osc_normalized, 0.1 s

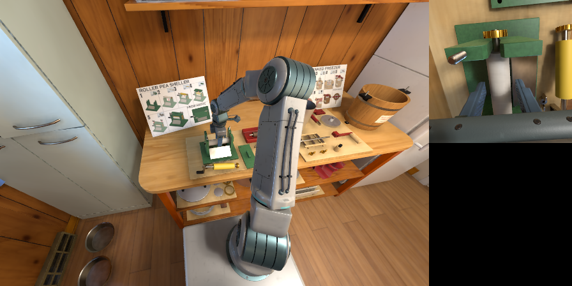R 558 1 105, 1 1 -100, -100 -1 -1, 46. Base. Camera 1 135 721, 66 -13 -74, -20 -98 0

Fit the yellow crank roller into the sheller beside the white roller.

[-0.049, 0.004, 0.072, 0.017, 0.013, 0.000, 0.16, 0.000, 0.000, 0.000]
